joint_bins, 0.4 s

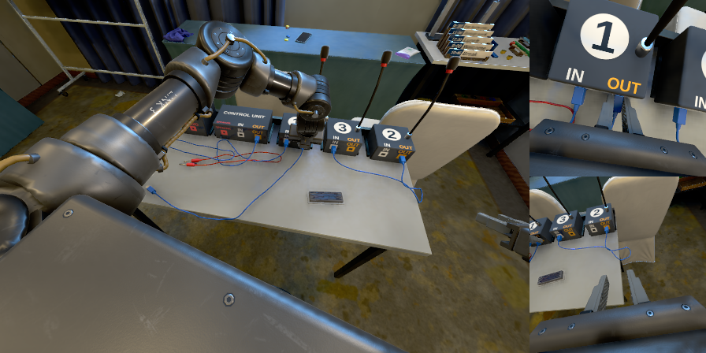R joints 101 80 -107 138 -43 -31 -63, 483 -357 189, 71 23 -67, 30 -95 0, 33. L joints 95 5 -122 73 -57 -12 -7, 680 116 50, 43 9 -90, 22 -98 1, 15. Torso joints 696. Base. Head 24 54. Camera 117 29 602, 53 23 -81, 40 -92 0

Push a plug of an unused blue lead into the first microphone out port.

128 128 128 128 128 128 128 76 128 128 128 128 128 128 128 69 128 128 128 128 128 128
